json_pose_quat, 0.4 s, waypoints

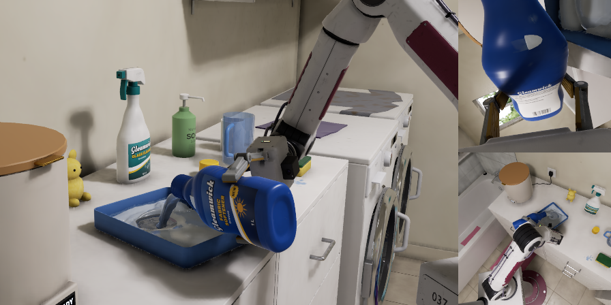R 431 -220 974, 70 68 -21, -26 -3 -97, 101. Camera 812 635 1322, -37 -89 -26, -92 38 3
{"arm": {"position": [0.431, -0.220, 0.974], "rotation": [0.597, -0.688, 0.361, -0.198], "gripper": 0.101}}

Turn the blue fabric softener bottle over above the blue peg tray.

{"arm": {"position": [0.434, -0.220, 0.978], "rotation": [0.610, -0.672, 0.378, -0.185], "gripper": 0.091}}
